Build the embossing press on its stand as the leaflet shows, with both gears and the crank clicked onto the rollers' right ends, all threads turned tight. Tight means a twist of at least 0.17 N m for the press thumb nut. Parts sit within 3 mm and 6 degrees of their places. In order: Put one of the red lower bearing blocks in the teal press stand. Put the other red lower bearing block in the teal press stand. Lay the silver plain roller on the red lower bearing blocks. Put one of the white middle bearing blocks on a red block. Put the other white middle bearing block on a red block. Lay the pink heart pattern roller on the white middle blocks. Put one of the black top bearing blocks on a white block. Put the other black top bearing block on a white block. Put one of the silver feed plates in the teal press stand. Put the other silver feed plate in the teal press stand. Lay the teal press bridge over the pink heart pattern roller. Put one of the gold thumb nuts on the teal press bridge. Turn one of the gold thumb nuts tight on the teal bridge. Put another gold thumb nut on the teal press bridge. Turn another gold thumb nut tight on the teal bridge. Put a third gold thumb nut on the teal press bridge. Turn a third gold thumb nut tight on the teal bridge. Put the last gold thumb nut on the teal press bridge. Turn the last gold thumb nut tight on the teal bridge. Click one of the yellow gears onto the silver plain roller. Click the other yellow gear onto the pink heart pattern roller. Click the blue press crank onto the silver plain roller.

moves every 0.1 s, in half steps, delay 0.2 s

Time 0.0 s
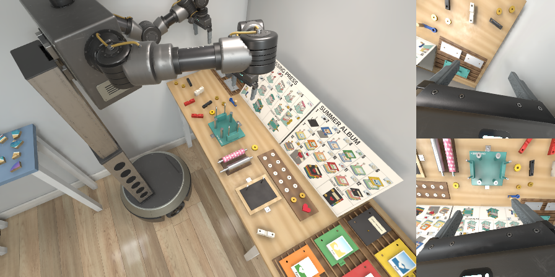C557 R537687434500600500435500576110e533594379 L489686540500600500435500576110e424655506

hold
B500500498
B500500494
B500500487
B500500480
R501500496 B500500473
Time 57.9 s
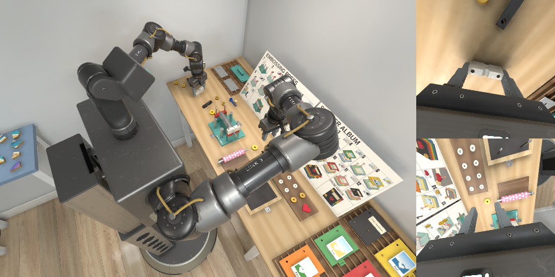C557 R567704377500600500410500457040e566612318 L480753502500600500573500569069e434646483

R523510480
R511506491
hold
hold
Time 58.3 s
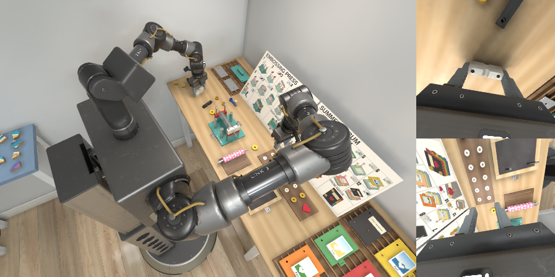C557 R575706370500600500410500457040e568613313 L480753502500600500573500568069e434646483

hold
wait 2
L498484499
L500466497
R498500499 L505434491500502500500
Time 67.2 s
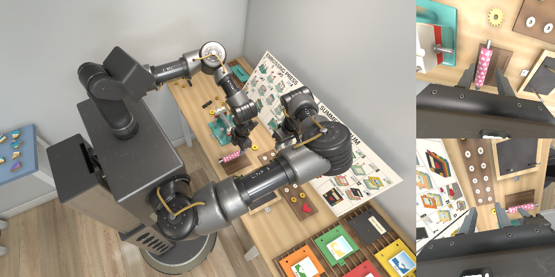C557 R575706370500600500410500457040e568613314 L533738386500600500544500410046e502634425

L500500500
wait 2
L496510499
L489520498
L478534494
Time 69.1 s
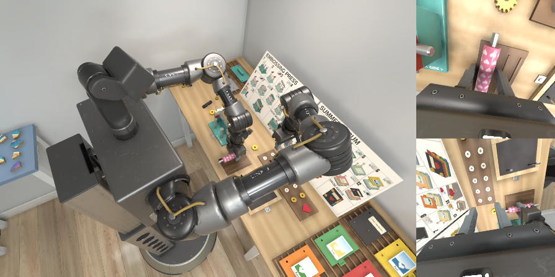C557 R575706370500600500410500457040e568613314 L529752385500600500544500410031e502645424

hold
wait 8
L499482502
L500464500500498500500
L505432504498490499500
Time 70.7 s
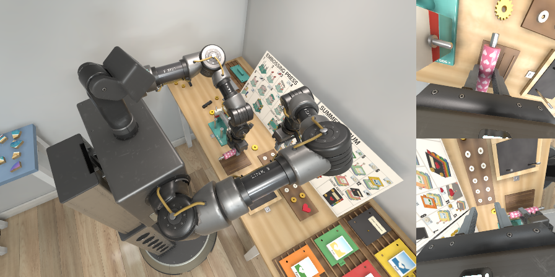C557 R575706370500600500410500457040e568613314 L530737386500600500552500415029e500632429

L552412569500420500500
L540424585499420502500
L524434598500420500500
L490452606500422500500e457464558
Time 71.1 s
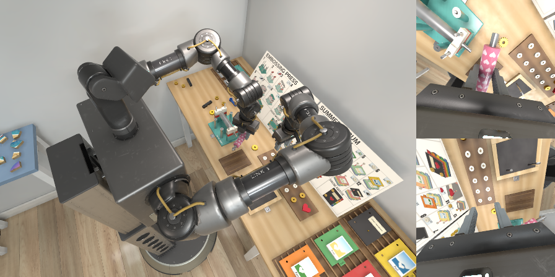C557 R575706370500600500410500457040e568613313 L540718398500600500589500454029e496623435

L459470602500424500500e446470572
L430486590500424500500e434486585
L416502573500428500500e429500584
L417516553500446500500e439498564
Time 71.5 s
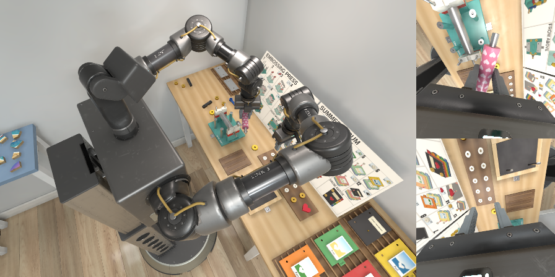C557 R575706370500600500410500457040e568613313 L537709419500600500600500509029e484618450

L429522536500464503500e451496547
L453522517500482503500
L476520506500492500500
L490512502500498500500
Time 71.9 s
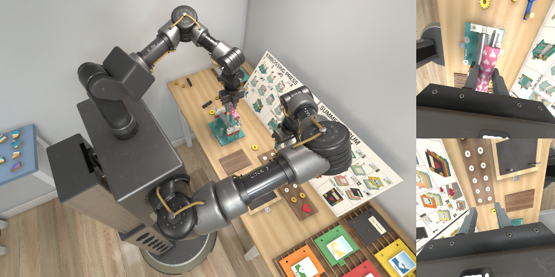C557 R575706370500600500410500457040e568613313 L521713429500600500591500542029e474619461

hold
hold
hold
hold
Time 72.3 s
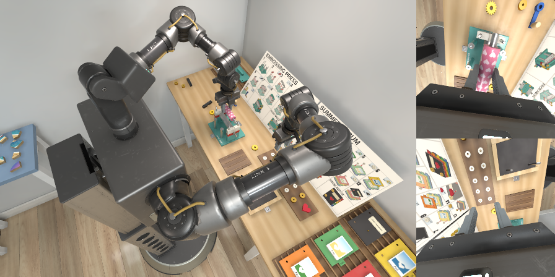C557 R575706370500600500410500457040e568613313 L519715430500600500590500544029e474620462

L501508498
L501520498
L498540499
L497554500500502500500
L498556499
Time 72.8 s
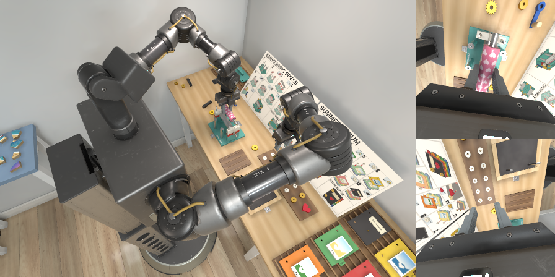C557 R575706370500600500410500457040e568613313 L519718430500600500590500544029e475623462

L498546499
L498530499
L498518499
hold
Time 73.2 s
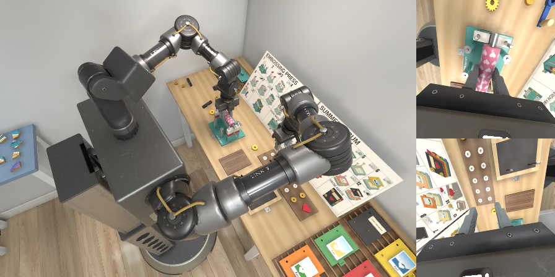C557 R575706370500600500410500457040e568613313 L519729430499600500590501543029e476630462

L500502500
hold
hold
L500502500500500500511
hold
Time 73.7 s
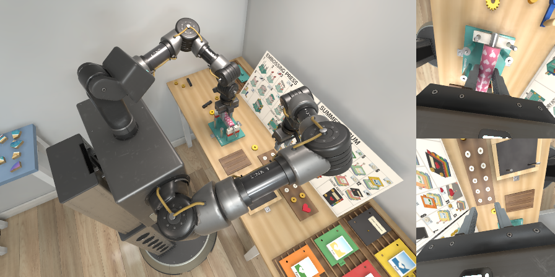C557 R575706370500600500410500457040e568613313 L519730430500600500590500543029e476631461

hold
hold
hold
hold
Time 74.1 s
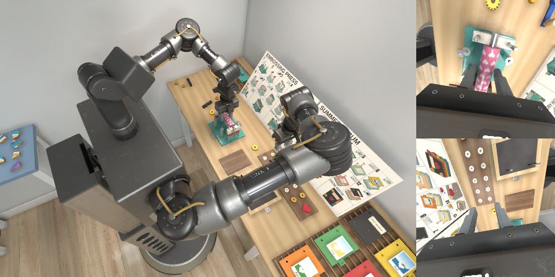C557 R575706370500600500410500457040e568613313 L519731430500600500590500543040e476631461

L500486500
L500470500e496476502
L498444506e488456505
L490426515500498500540e475442510
L473420543500494500540
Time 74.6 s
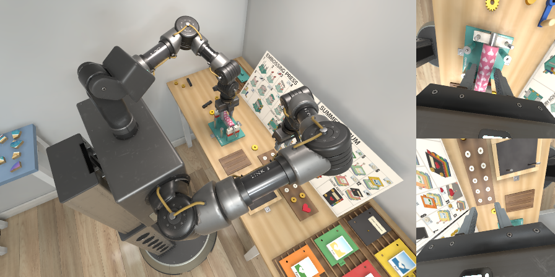C557 R575706370500600500410500457040e568613314 L519725430500600500590500543040e475627462

L457430571500490500540
L445456597500488500536
L440486609500488500500
L437514612499488502500e413508549
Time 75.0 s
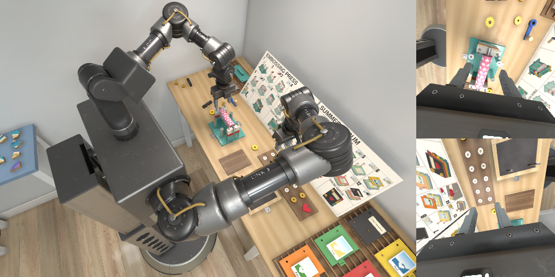C557 R575706370500600500410500457040e568613313 L511711443500600500588499548078e462617470

L438532608500486500500e418518543
L442552601500486500500e433532534
L447568592502488501500
L457584577502488501500
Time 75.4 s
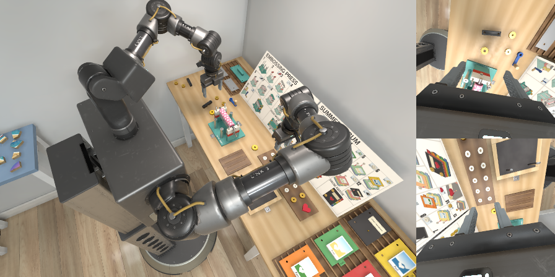C557 R575706370500600500410500457040e568613313 L499717465500600499583500556086e445621479

L469590558500490500500
L480584535501492498500
L489568519
L495546506
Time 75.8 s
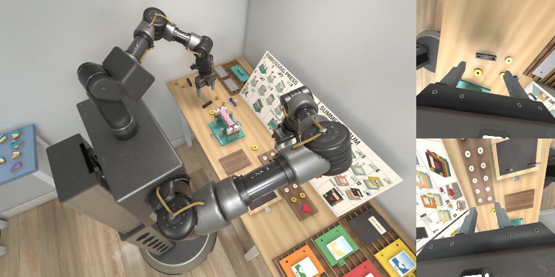C557 R575706370500600500410500457040e568613313 L491734478500600499578501562086e439633482

L499530502500498500500
hold
L500504500
hold
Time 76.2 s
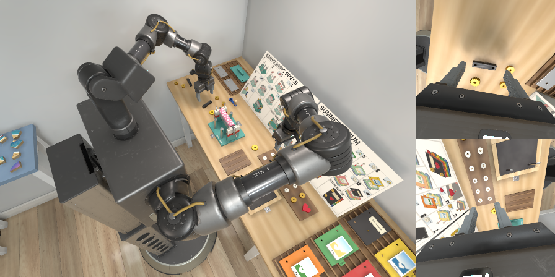C557 R575706370500600500410500457040e568613313 L491742479500600500577500563086e440637482

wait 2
L503508497
L505520494500498500500
L509536487500496500500
L512546484500494500500e526524491
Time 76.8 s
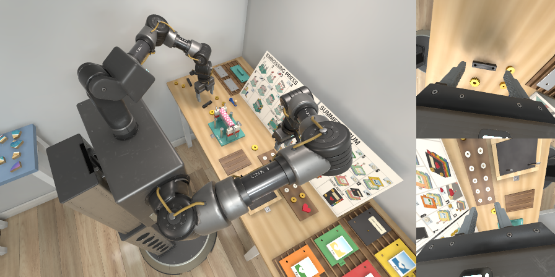C557 R575706370500600500410500457040e568613313 L491743479500600500577500563086e441639482

L509548487
L504542493
L498530499
L500518500e498518499
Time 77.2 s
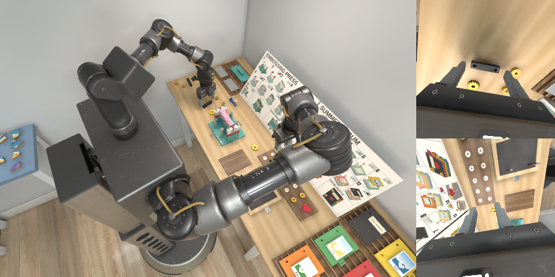C557 R575706370500600500410500457040e568613314 L493753476500600500575500566086e445644480

Le497512500
hold
L500500500
L500500500500498500460
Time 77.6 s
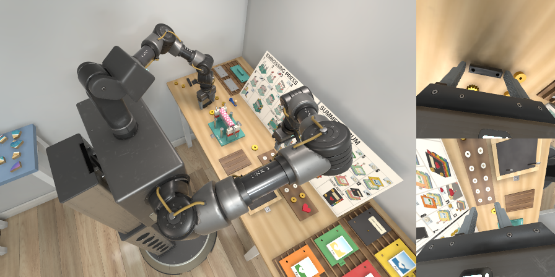C557 R575706370500600500410500457040e568613314 L493755476500600500575500566086e445647480

L500500500500498500460
L500500500500500500460
L498500499500500500460
L498500499500500500460
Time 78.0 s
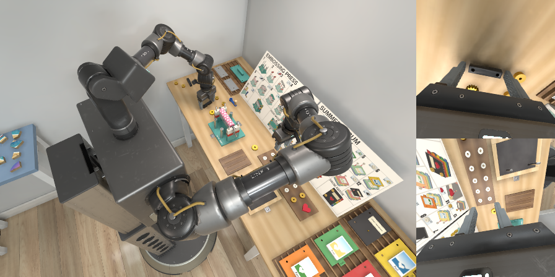C557 R575706370500600500410500457040e568613314 L493755476500600500575500566070e445647480

L500500500500500500490
L500500500500500500490
L500500500500500500490
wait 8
L501486498
L500468497
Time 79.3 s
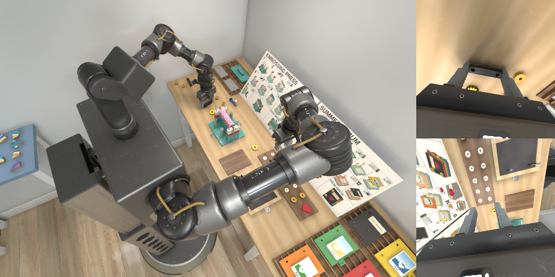C557 R575706370500600500410500457040e568613314 L493755476500600500575500566069e445647480

L502438494500502500500
L505414488500504500500
L515390473500508500500
L522380456502510501500e508426494
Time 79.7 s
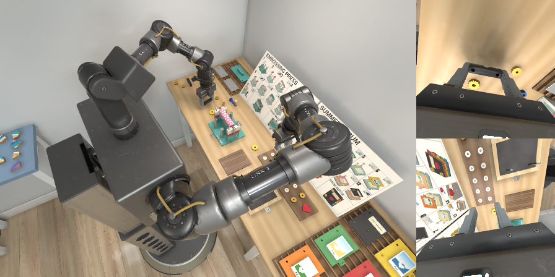C557 R575706370500600500410500457040e568613314 L493744475500600500576500565069e443640481

L534386437500512503500e526424485
L543398420499512502500e542432476
L552412407499512502500
L554428398500512500500
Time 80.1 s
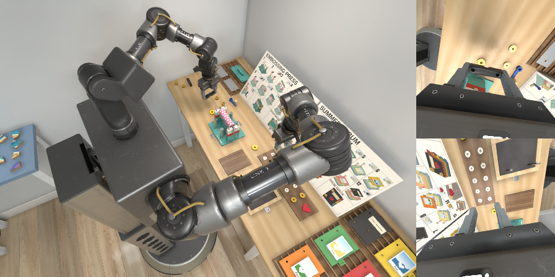C557 R575706370500600500410500457040e568613313 L500721463500600500581500559069e447625479

L560442391500514500500
L561456386499512502500
L563468382499512502500e591460428
L563480382500512500500e589458419
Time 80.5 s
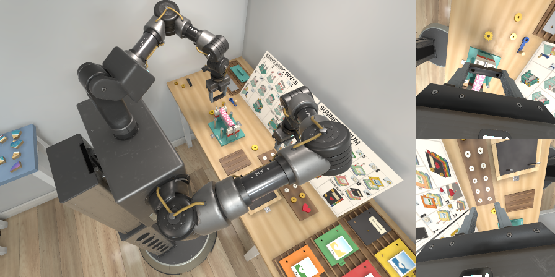C557 R575706370500600500410500457040e568613314 L512708441500600500586500552069e462618469

L560496388500512500500e585482420
L555510397498508499500e576508428
L541526422498506499500e560520443
L526536449
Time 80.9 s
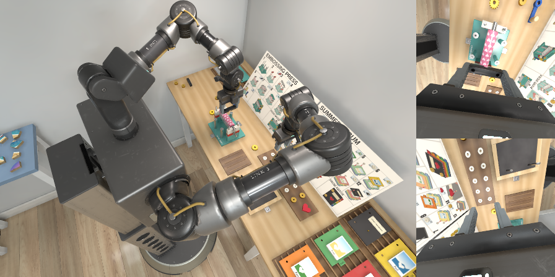C557 R575706370500600500410500457040e568613314 L524707418500600500589500545069e480613453

L514534475
L504524493
L499514502
L499508502
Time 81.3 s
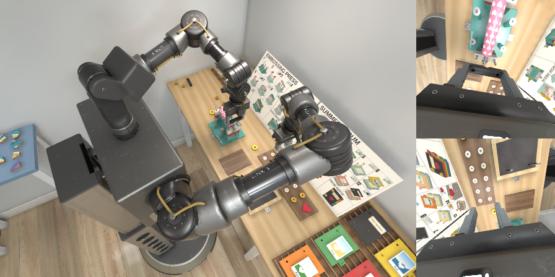C557 R575706370500600500410500457040e568613314 L528713411500600500590500544069e486618448

L500504500
hold
hold
hold
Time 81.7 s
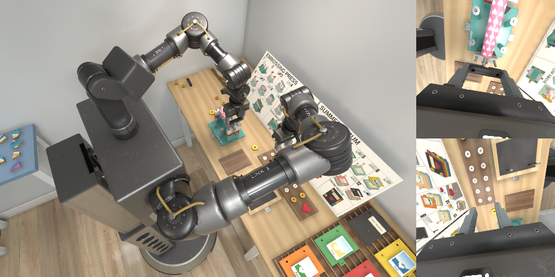C557 R575706370500600500410500457040e568613314 L528714411500600500590500544069e486619448

hold
L499504502
L497512503
L497524503
L497532503
L497534500
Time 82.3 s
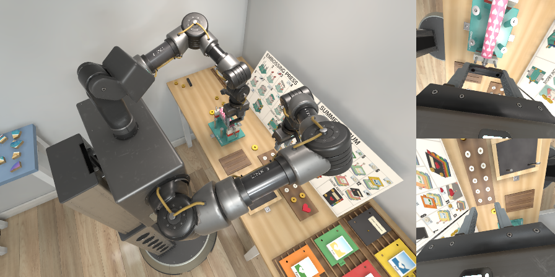C557 R575706370500600500410500457040e568613314 L528716412500600500590500544069e487621448

L499530502
L500522500
L500512500
L500504500
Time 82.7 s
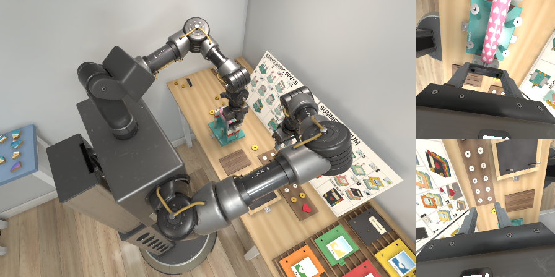C557 R575706370500600500410500457040e568613314 L527723412500600500590500544069e487625449

hold
hold
L500508500
L499518502
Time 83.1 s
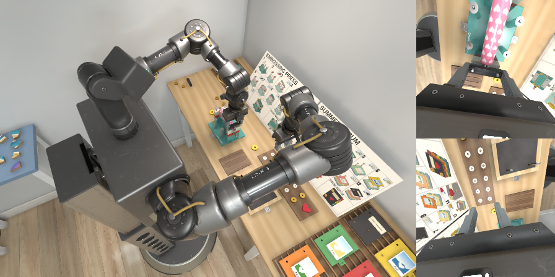C557 R575706370500600500410500457040e568613314 L527724412500600500590500544069e487626449

L499522502
L500516500
L498508499
hold
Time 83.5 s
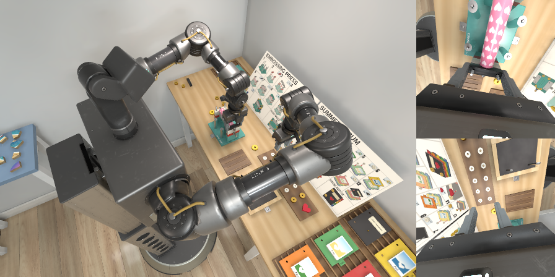C557 R575706370500600500410500457040e568613314 L527727412500600500590500544069e488629449

hold
L500504500
hold
L500504500500500500511
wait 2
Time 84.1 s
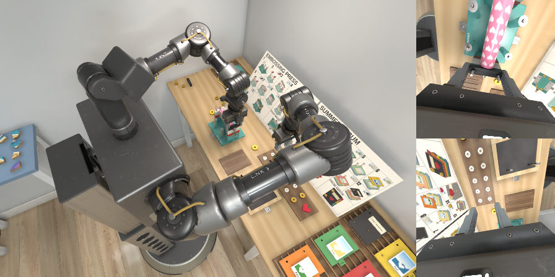C557 R575706370500600500410500457040e568613314 L527727412500600500590500544069e488629449

hold
hold
hold
hold
hold
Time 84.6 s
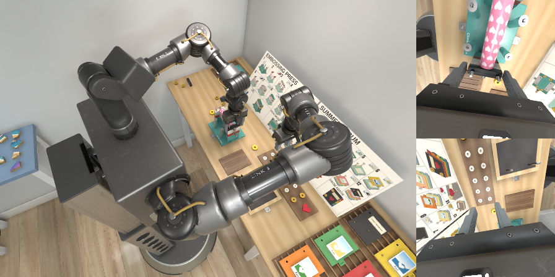C557 R575706370500600500410500457040e568613314 L527728412500600500590500544080e488629449

L500486500
L497468503e494470500
L486446522500496500500
L471434549500490500506
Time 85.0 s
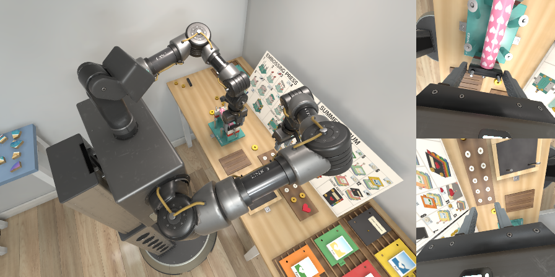C557 R575706370500600500410500457040e568613314 L527726412500600500590500544080e487626449

L452438580500476500500
L439454604500466500500
L432472615500456500500e403480578
L430482620500452500500e402490571
